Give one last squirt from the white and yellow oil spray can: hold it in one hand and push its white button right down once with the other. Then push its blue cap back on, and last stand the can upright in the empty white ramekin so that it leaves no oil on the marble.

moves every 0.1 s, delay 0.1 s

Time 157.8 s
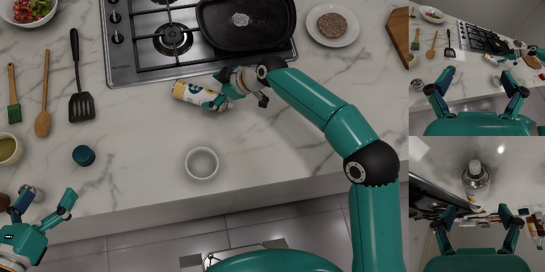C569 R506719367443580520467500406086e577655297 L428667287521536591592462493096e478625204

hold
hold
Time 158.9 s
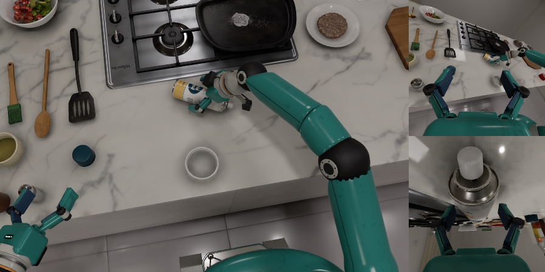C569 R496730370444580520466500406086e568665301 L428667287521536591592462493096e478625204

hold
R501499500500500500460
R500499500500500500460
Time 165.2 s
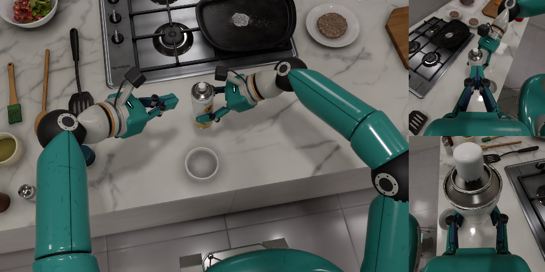C569 R500698345420560495496504600051e584645289 L484662332566557549560499420000e462631234

R500498498501499500500
R500498498 L500498499501500500500
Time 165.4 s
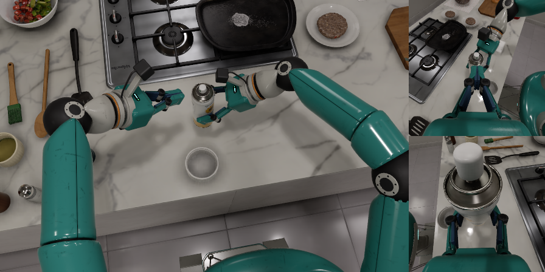C569 R500697345420560494493500600051e585645289 L486662334567558546557499418000e462632237

hold
hold
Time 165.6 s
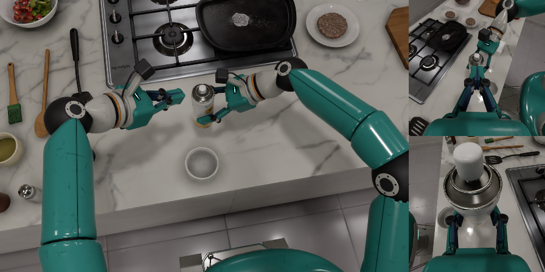C569 R500697344420560494493500600051e585645289 L486662334567557547557500418000e462632237

hold
hold
L500498498
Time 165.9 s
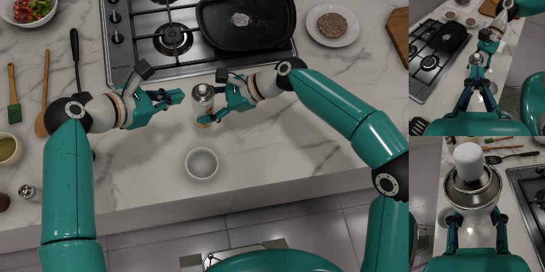C569 R500697344420560494493500600051e585645289 L486662334567557547557500418000e462632237

L500497498
hold
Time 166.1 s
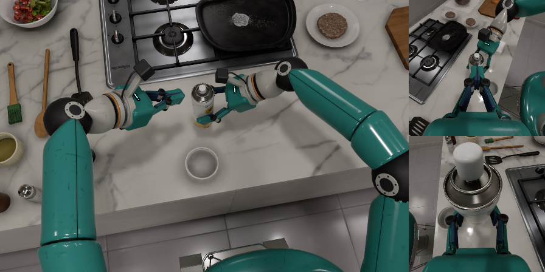C569 R500697344420560494493500600051e585645289 L486662334567557547557500418000e462632237

hold
hold
L508498505
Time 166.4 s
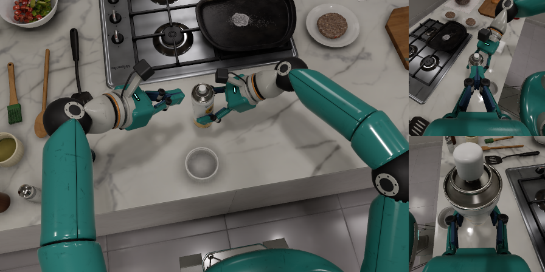C569 R500697344420560494493500600051e585645289 L486662334567557547557500418000e462632236

L517498511
R501498499 L524499516
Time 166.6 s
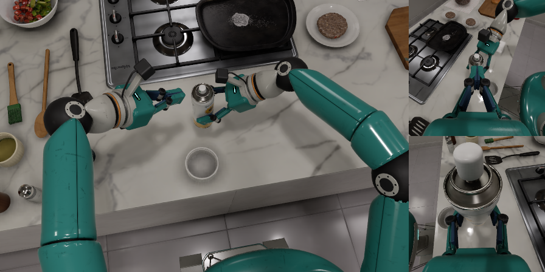C569 R500697344420560494493500600051e585645289 L487662335567557547557500418000e462632237

L526500518
L521504514
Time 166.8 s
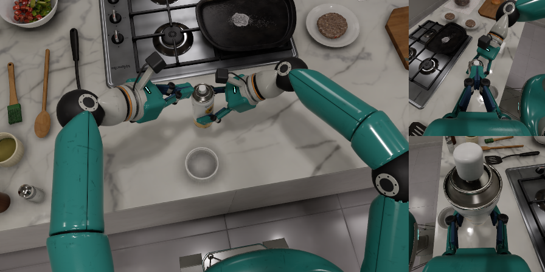C569 R500697344420560494493500600051e585645289 L492662339567557547557500418000e464633240

L513508509
L506511503
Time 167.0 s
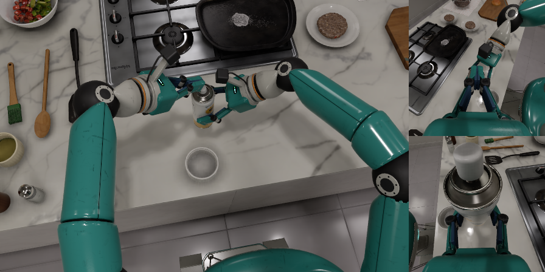C569 R500697344420560494493500600051e585645289 L497663342567557547557500418000e465633243

L502512500
L500511499
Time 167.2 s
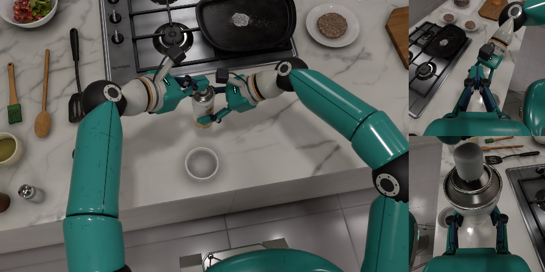C569 R500697344420560494493500600051e585645289 L499665343567557547557500418000e465633244

L500512499
L501510499
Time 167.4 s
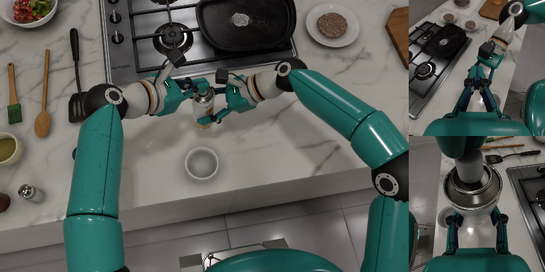C569 R500698344421561494493501600051e585645289 L499667343567557547557500418000e465633244

hold
hold
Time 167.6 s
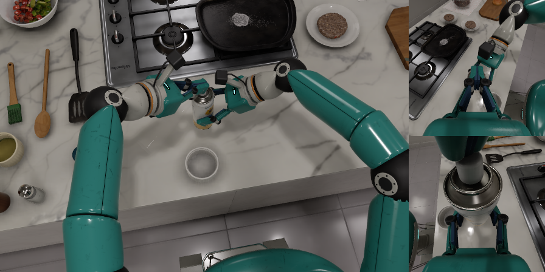C569 R500699344421561494493501600051e584646289 L499668343568556548558500418000e465633244

L501496499
L499486498
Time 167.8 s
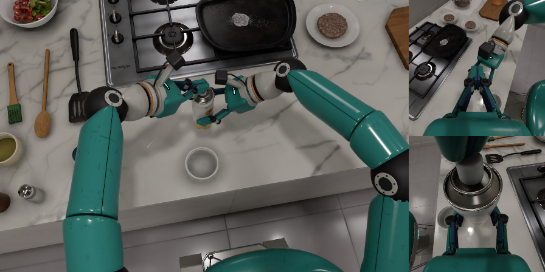C569 R500699344421561494493501600051e584646289 L499668343568556548558500418000e465633244

L488482490
L474483481
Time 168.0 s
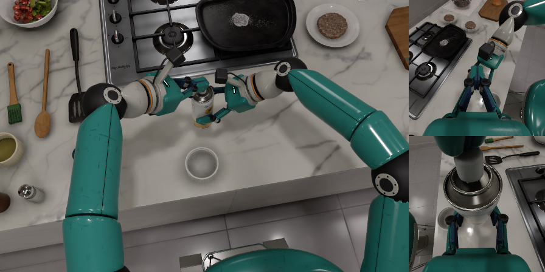C569 R500697344420560495493500600051e584645289 L499665343567557547557500418000e465633244

L461494477500497500500
L456509479500494500540
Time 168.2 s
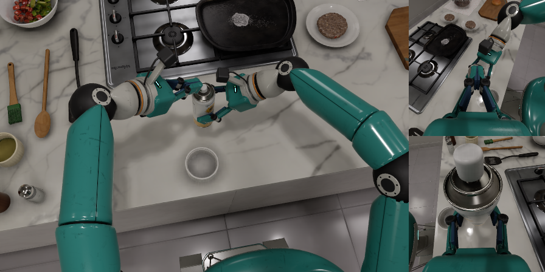C569 R500697344420560495493500600051e585645289 L493662340567557547557500418000e464633241

L457522484500492500540
L459528488500490500540
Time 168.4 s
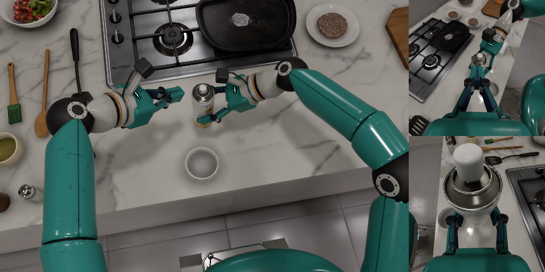C569 R500697344420560494493500600051e585645289 L484664335565557550561500421000e462632236

L459531490500489500540
L459532490500488501540
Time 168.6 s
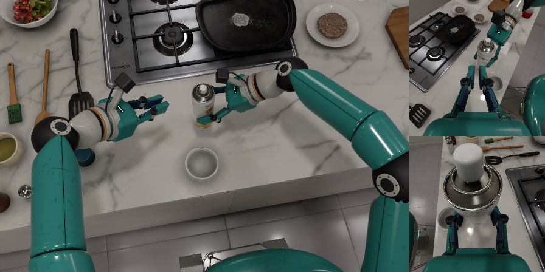C569 R500697344420560494493500600051e585645289 L475670332561557555567500426015e460632232

L459532491500488501540
L460532491500489501540
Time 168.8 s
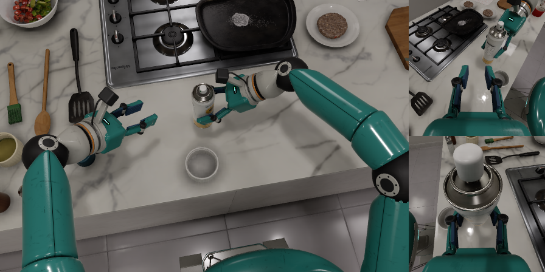C569 R500697344420560494493500600051e585645289 L465677330556557560573500432042e458632229

L460532491500489500528
L459532491500488500500
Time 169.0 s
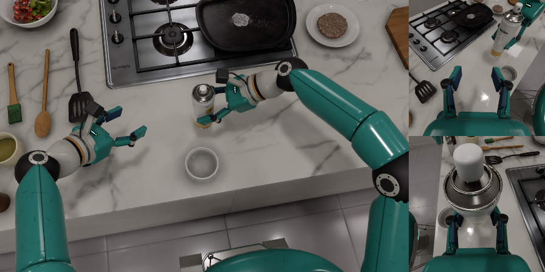C569 R500697344420560494493500600051e585645289 L457685329551557565579500438070e457633228

L459532490499488500500
L460532490499488501500
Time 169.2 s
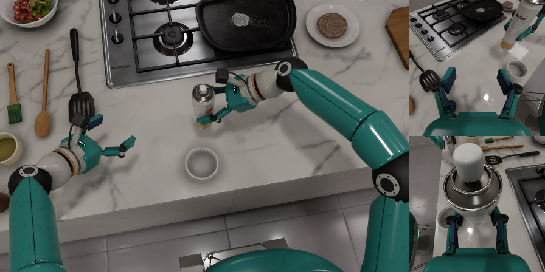C569 R500697344420560494493500600051e585645289 L447692327545556569584500445084e454634228

L460532491500488501500
L459532491500488500500
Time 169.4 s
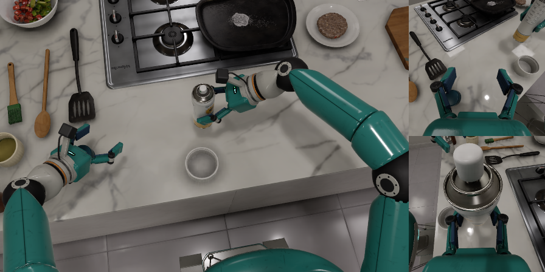C569 R500697344420560494493500600051e585645289 L439699325539557573588500453084e452635228

L461531491500489500500
L464528492500490501500
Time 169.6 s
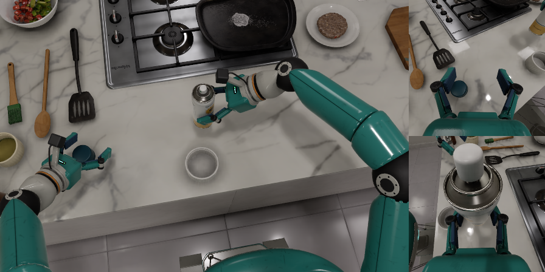C569 R500697344420560494493500600051e585645289 L429707323532557576592500461084e448637229

L472521493500492501500
L480514495500494500500
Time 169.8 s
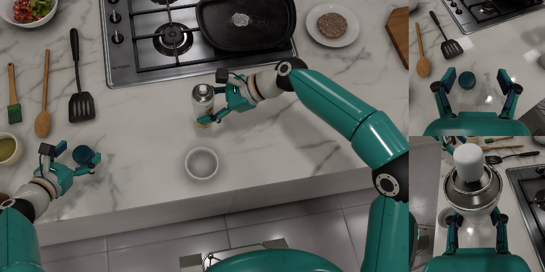C569 R500697344420560494493500600051e585645289 L421713321527557578595500468084e445640230

L489507497500496500500
hold
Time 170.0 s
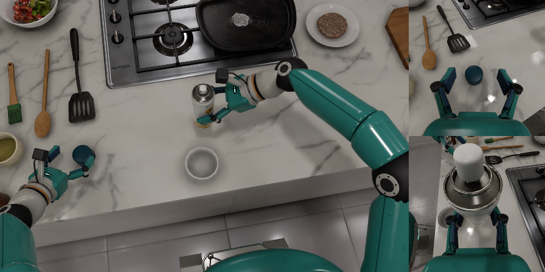C569 R500697344420560494493500600051e585645289 L417717320523556579596500472084e443642231

hold
hold
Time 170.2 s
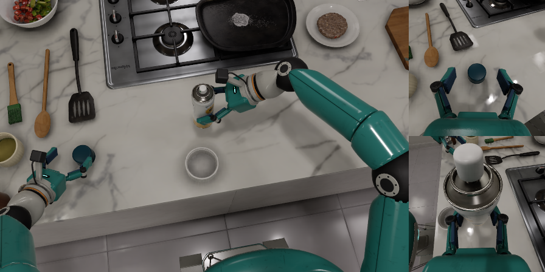C569 R500697344420560494493500600051e585645289 L416718320522556580596500474084e443642231

hold
L502507504
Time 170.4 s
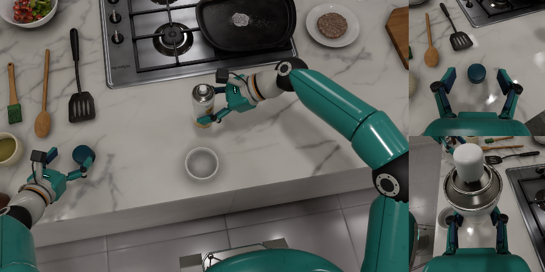C569 R500697344420560494493500600051e585645289 L416718320522556580596500474084e443642231

L503516508
L503522511
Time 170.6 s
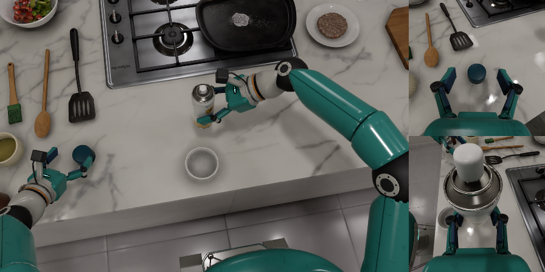C569 R500697344420560494493500600051e585645289 L416719321522556580596500474084e442643232

L503522511
L504519510
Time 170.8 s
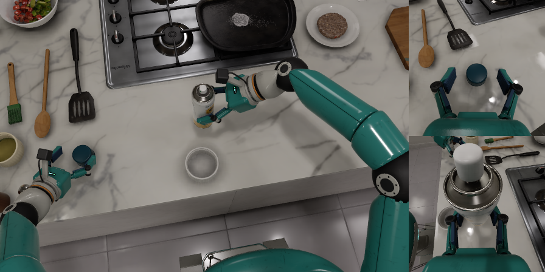C569 R500697344420560494493500600051e585645289 L417724323522557579596500473084e440645234

L503516508
L501509504
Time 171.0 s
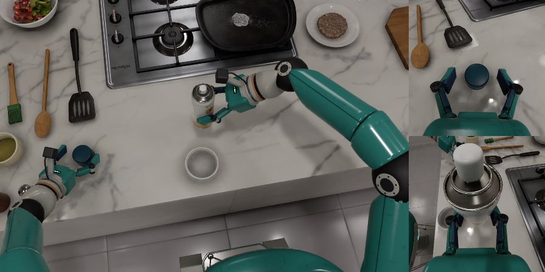C569 R500697344420560494493500600051e585645289 L418729326522557579596500473084e438648237

hold
hold
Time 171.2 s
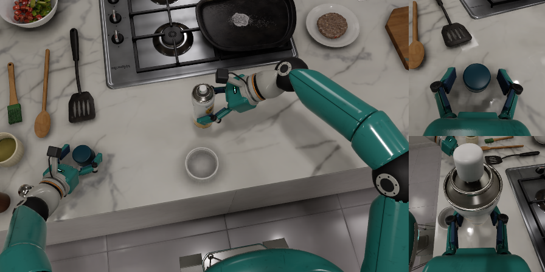C569 R500697344420560494493500600051e585645289 L418732327522557579596500473084e437649239

L501498499500500500460
L500498499500500500460
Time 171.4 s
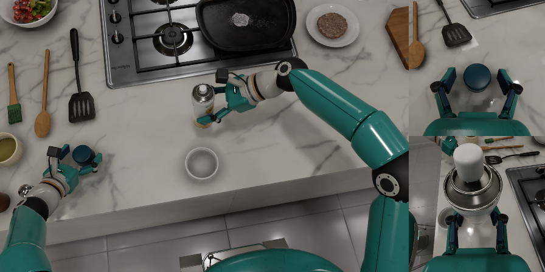C569 R500697344420560494493500600051e585645289 L418731327522557580596500473084e437649239

L500498499500500500460
L500498499500500500460
